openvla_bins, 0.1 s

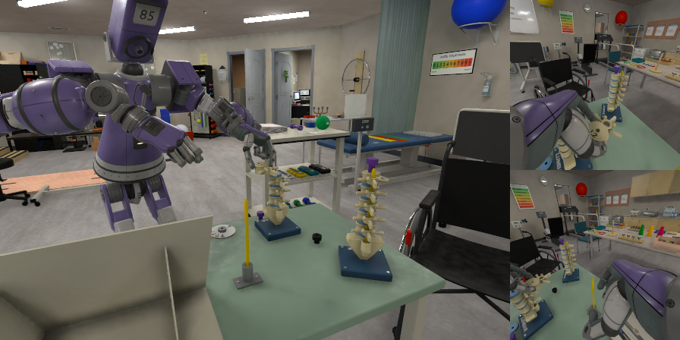R -154 -20 658, 38 66 65, 77 16 -62, 26, tips 16 19 106, 16 76 108, 6 44 74, -10 40 66. L 20 -18 815, 12 94 -31, -98 7 -17, 23, tips 15 -21 124, 15 -73 126, 6 -44 64, -10 -42 57. Base. Camera 473, -2 -96 -28

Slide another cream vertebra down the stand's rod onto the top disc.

128 128 128 128 128 128 70 128 128 128 128 128 128 128 128 128 128 128 128 134 113 135 128 140 131 21 128 128 128 128 128 128 128 128 128 128 128 128 128 128 128
